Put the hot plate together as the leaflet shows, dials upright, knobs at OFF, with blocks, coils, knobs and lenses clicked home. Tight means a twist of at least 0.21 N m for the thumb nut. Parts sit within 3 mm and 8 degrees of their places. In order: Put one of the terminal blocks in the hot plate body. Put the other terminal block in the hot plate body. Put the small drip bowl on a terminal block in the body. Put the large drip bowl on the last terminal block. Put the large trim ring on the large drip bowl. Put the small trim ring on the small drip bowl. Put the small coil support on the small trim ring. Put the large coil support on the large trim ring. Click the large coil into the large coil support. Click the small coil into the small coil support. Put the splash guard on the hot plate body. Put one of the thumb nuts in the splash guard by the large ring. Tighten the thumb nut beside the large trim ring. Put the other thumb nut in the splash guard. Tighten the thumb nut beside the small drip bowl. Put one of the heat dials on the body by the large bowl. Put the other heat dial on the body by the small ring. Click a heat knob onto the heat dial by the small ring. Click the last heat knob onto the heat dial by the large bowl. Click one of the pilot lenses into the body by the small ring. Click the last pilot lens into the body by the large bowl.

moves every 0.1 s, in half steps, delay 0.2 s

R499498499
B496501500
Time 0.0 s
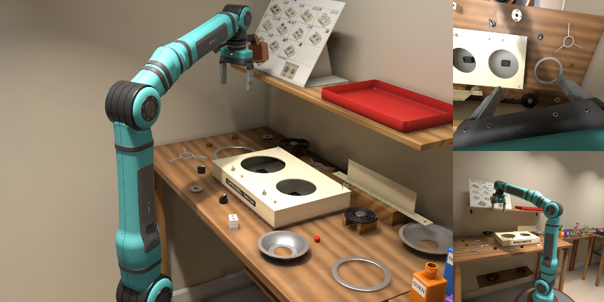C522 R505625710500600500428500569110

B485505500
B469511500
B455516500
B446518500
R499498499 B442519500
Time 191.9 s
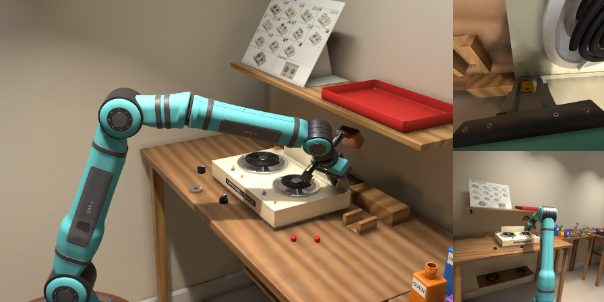C522 R585684635542583537433501574034

R532498516
R541498532
R543496539
R528498537
R507496528
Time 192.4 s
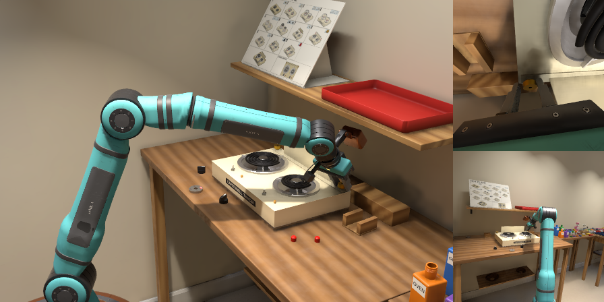C522 R588684635541583538432500574034

R482496508
R461494486
R453494468
R452498461
R466496463
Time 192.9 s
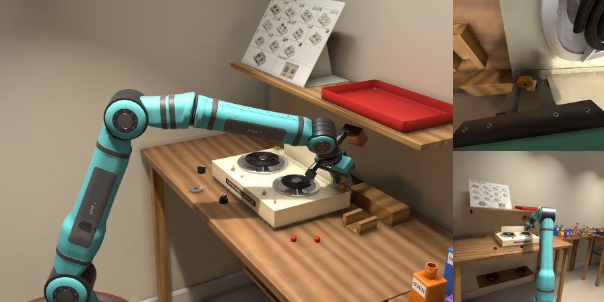C522 R588684638542583537433501574034

R487496472
R514496494
R533498514
R542498531
R540498536
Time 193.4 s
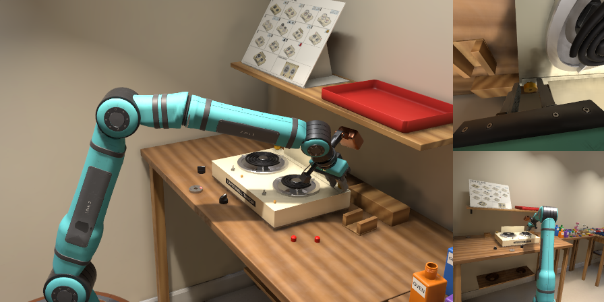C522 R585684633542583538433501574033

R516498521
R489498500
R476496491
R477494490
hold
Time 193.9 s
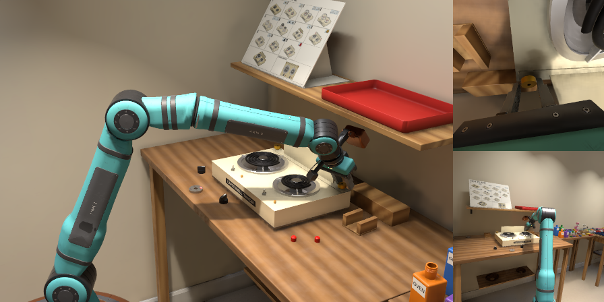C522 R588684636542583538433500574033

hold
hold
hold
R481496488
R469496477
R472494472
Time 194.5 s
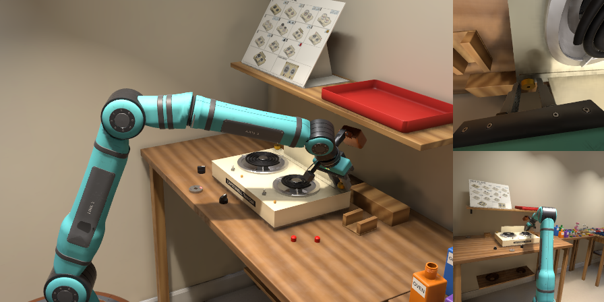C522 R587684636542583538433501574033

R488494478
R513498498
R529500518
R540498534
R543498539
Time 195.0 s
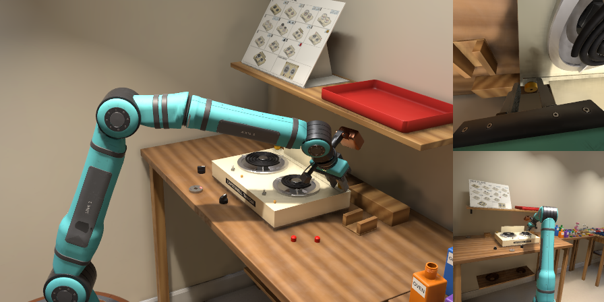C522 R585684633542583538433500574034

R528498537
R508496529
R482496508
R463494488
R453494468
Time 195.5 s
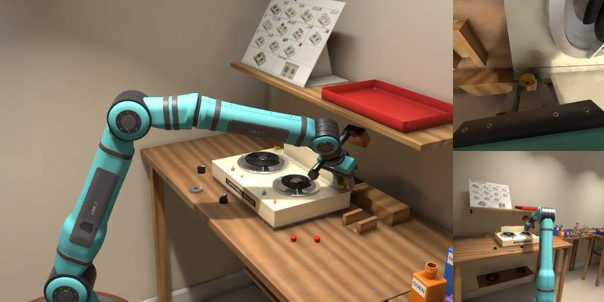C522 R591684639541583538433500574033

R453496460
R466496463
R487496472
R514498494
R533498514
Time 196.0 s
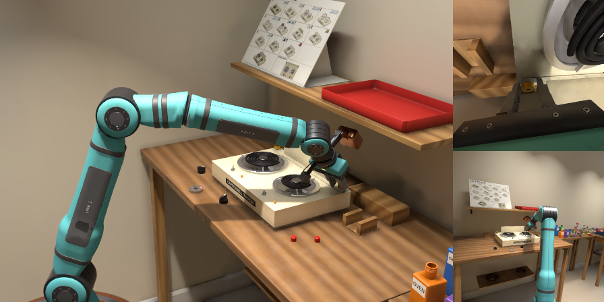C522 R583684633542582538433501574033

R542498531
R541496541
R526496537
R505496529
R480496507
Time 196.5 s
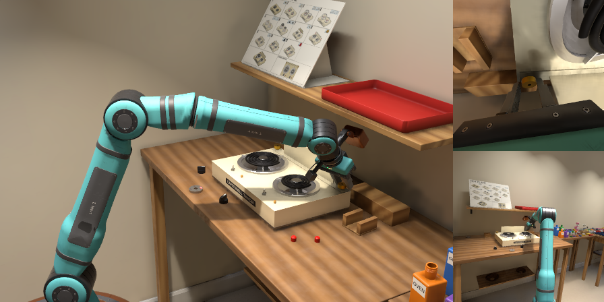C522 R589684637541583538432500574034

R463494485
R453496468
R453496460
R467496465
R487496472
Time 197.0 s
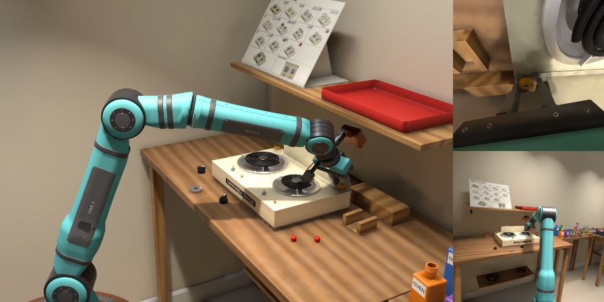C522 R586684636542583537433501574034

R514498494
R532498513
R542498531
R543496539
R527496538
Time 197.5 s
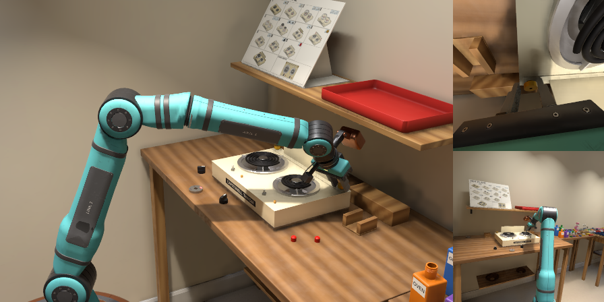C522 R586684634542583538432500574034

R505496529
R480496506
R465494487
R468496482
hold
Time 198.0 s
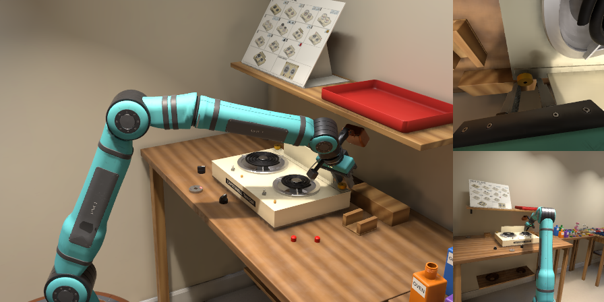C522 R589684639542583537433501574034

R486496495
hold
hold
hold
R481496488
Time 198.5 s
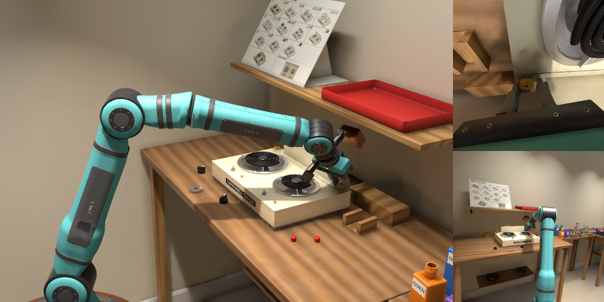C522 R587684637542583537433501574034

R468496476
R472496469
R489496474
R514496494
R533498514
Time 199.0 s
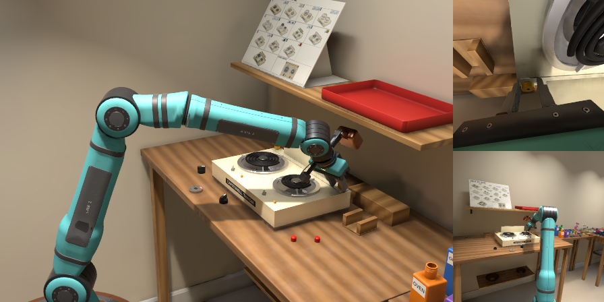C522 R583684633542583538433501574033

R542498531
R541498541
R526496537
R505496529
R480496507
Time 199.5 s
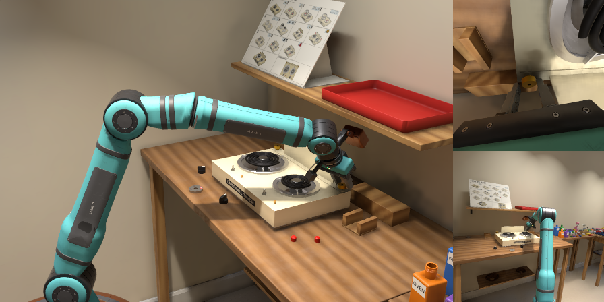C522 R589684637541583538432500574034

R463494485
R453496468
R453498463
R467496465
R489496471
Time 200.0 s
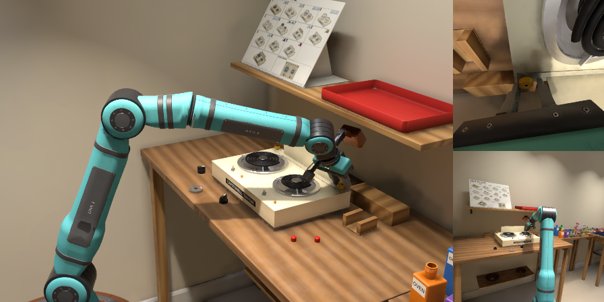C522 R586684636542583537433501574034

R512496492
R532498513
R541498532
R543498539
R528498537
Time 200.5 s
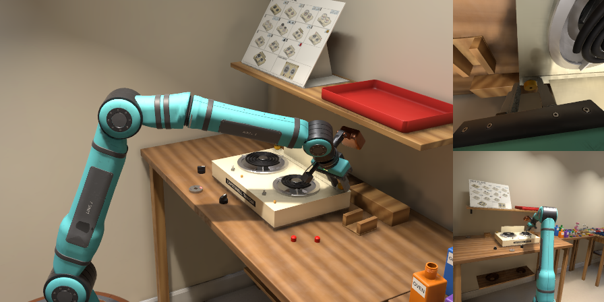C522 R587684635542583538432500574034

R508498529
R482498508
R461492486
R453494468
R452496461
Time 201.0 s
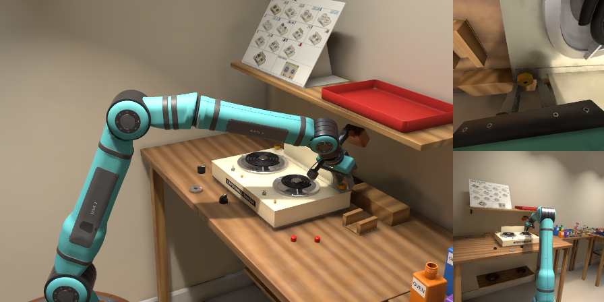C522 R589684638542583537433501574034

R466496463
R486494471
R511496491
R532498513
R542500531
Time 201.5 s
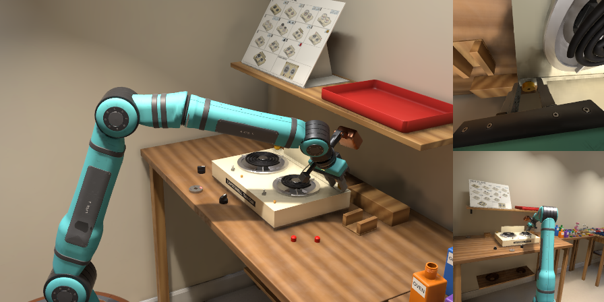C522 R584684633542582538433501574033

R541498538
R518498522
R490498502
R476496491
hold
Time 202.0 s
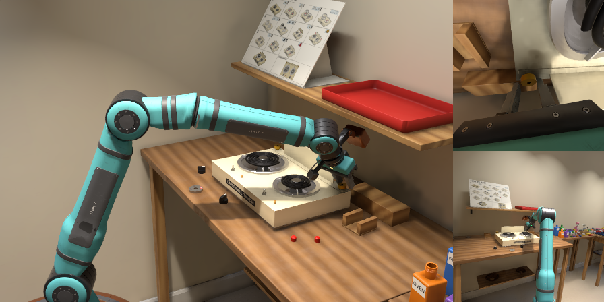C522 R590684637541583538432500574033

hold
R496498499
hold
hold
hold
hold
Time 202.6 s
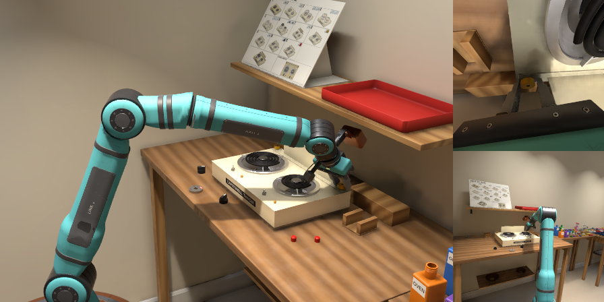C522 R587684636542583538433501574033

R481496488
R469496477
R472496472
R486496477
R511498497
R529498518
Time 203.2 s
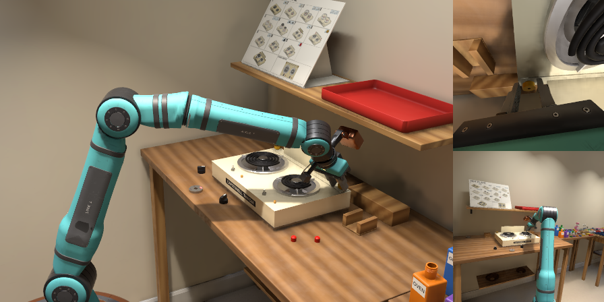C522 R584684633542583538433501574033

R540496534
R544500541
R527498538
R507498531
R482498508
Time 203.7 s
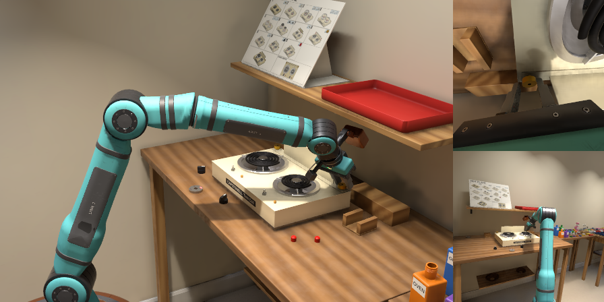C522 R590684637541583538432500574033

R463494485
R452494467
R453496462
R476494478
R504494498
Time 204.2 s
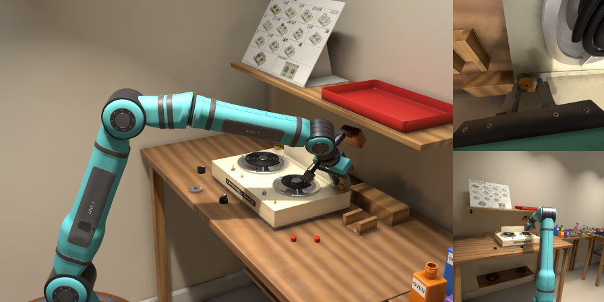C522 R587684636542583538433501574034

R517498511
R517500511
hold
hold
hold
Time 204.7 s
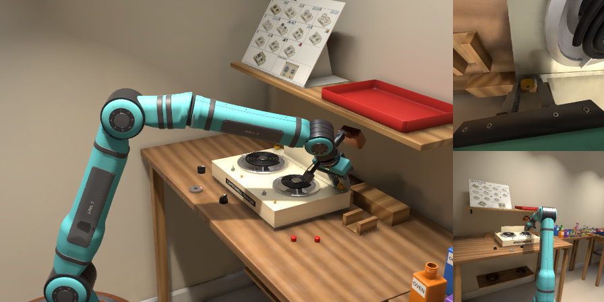C522 R587684636542583538433501574033

hold
R497496500500484500500
R497496500500470500500
R497496500500458500500
R497498500500452500500
R496498501500450500500
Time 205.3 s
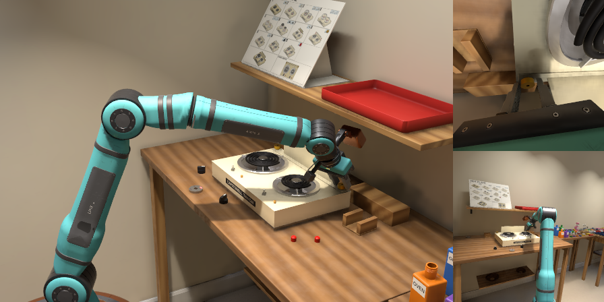C522 R587684636540583540429501570033

R496496501502452499500
R496496501502466499500
hold
hold
R496496500500496500467
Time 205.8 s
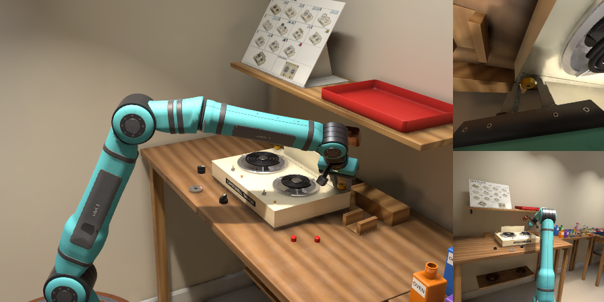C522 R587684636526583550411501546033

hold
hold
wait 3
R498496501500510500500
R498496501500522500500
R500496500500532500500
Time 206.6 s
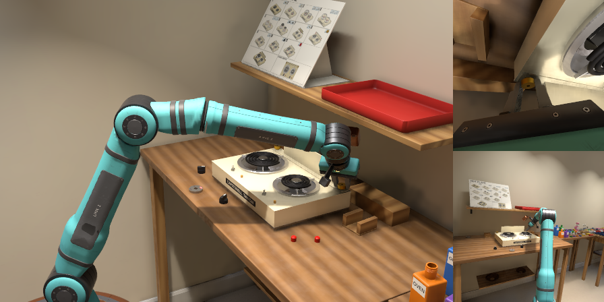C522 R587684636524582551409501542026

R499496498500538500500
R499496498500532500500
R497496499500498500500
hold
hold
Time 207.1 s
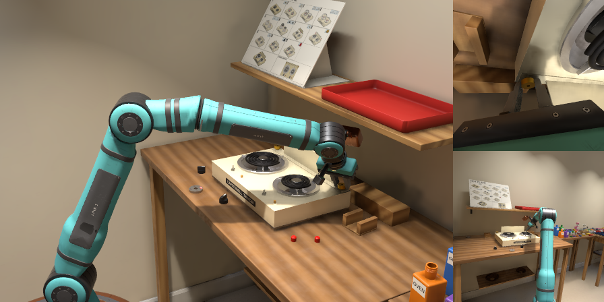C522 R587684636532583546417501556026

hold
hold
R498496501500508500500
R498496501500518500500
R498496501500520500500
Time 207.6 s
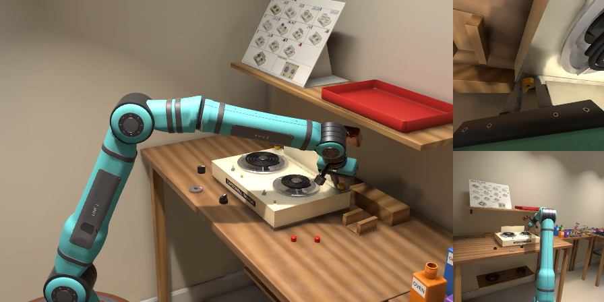C522 R587684636530583548415500552026

hold
hold
R497496499
hold
hold
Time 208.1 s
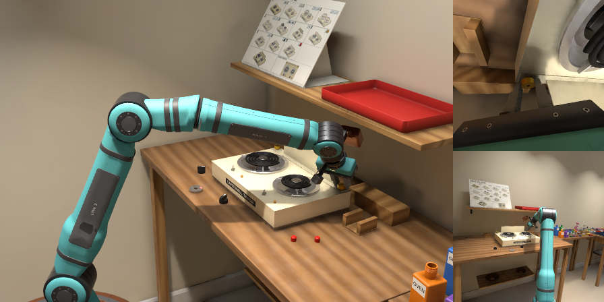C522 R587684636533583546418501558026

R497496500500500500500
R497496500499496498510
hold
hold
hold
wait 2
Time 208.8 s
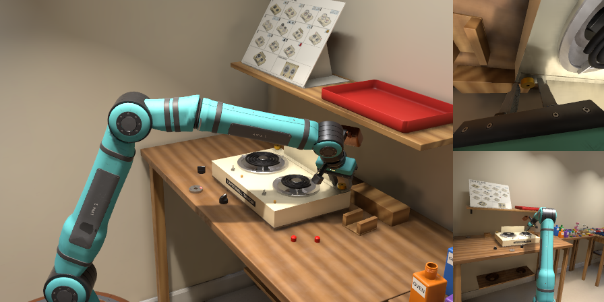C522 R587684636532583546417501556036

R494478499
R489460498498500501500
R462454497496500505500
R433460497493502507500
R399470504491502511500
R373478512487504513500
R358482523484504516500
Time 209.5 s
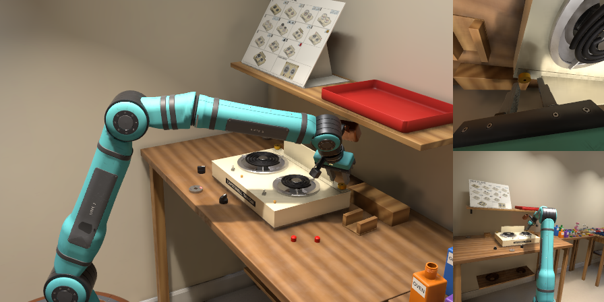C522 R581678636531584544418500557036

R349488532483504517509
R347490537482502515500
R347494540483502514507
R348496546482502513500
R348498546483504515507
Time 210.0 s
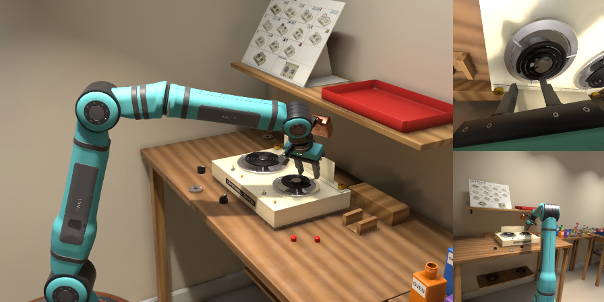C522 R555676640523591534419498559052

R349502548482504513500
R351506548482504513513
R352510549484504512500
R351514548484504512500
R351518549484504512500
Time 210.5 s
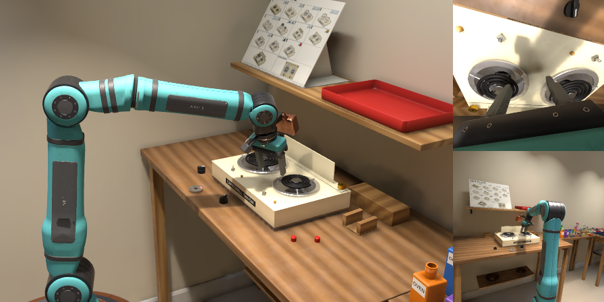C522 R530677648517595524420499560072

R350520548484504512500
R352524548484504512500
R352528549484504512500
R356538547484504513500
R360548547485502513500
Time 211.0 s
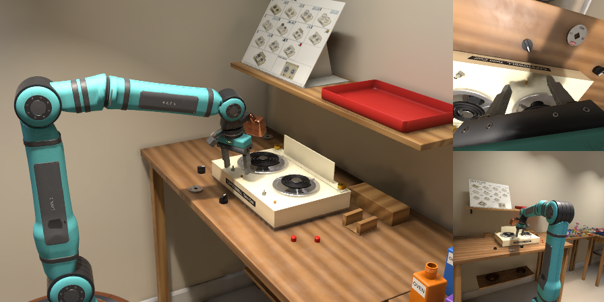C522 R502680658510599514422499563072

R371560545485502513500
R387568540486502512500
R414566531
R441558521495502507500
R467538510
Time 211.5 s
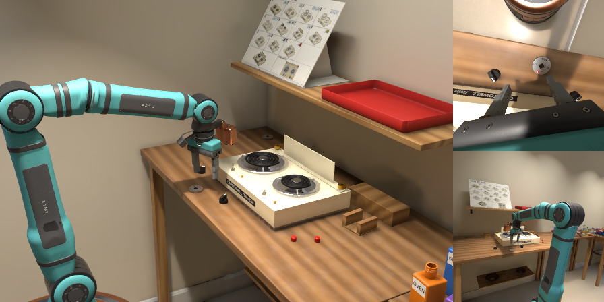C522 R477690667503600503424500564072

hold
hold
R497500500500500500500
hold
hold
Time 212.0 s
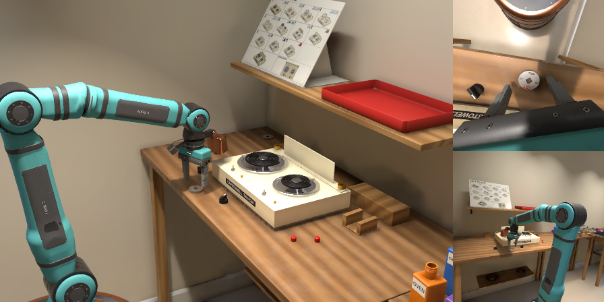C522 R470698669500600501424499565072

R500514500
R500528503
R500538503
R500536503
R500526500
hold
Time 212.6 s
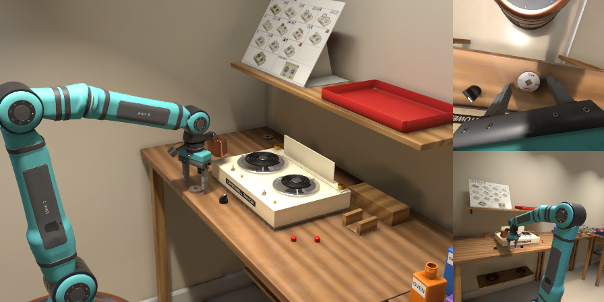C522 R470701670500600500424500565072

hold
R499500498500500500460
R499498498500500500460
R499498498500500500460
R499498498500500500490
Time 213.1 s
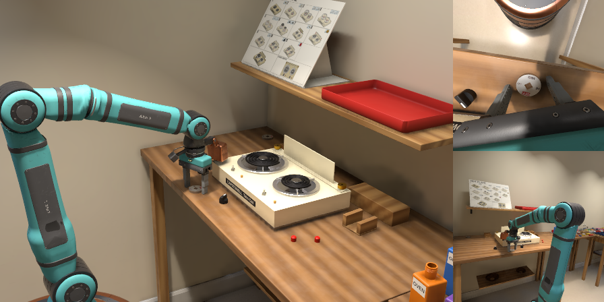C522 R470704670500600500424500565060

R497498500500500500490
R497498500500500500490
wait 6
R502498499
hold
hold
R507472499500498500500
R517444498500496500500
R543414500500494500500
